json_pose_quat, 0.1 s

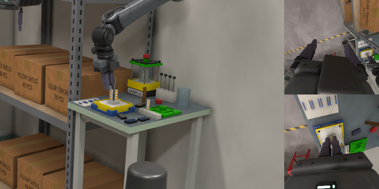R 211 -122 878, 10 -18 -98, 50 -84 21, 11. L 392 279 1072, 0 0 -100, 0 -100 0, 94. Base. Camera -1610 219 1339, 94 -25 -25, -24 -97 8
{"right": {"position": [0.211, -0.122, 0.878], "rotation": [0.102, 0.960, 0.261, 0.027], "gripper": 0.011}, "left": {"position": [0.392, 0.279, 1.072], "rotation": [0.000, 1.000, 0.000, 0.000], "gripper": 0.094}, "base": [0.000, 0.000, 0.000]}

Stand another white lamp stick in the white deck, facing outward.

{"right": {"position": [0.210, -0.121, 0.878], "rotation": [0.098, 0.960, 0.261, 0.024], "gripper": 0.007}}
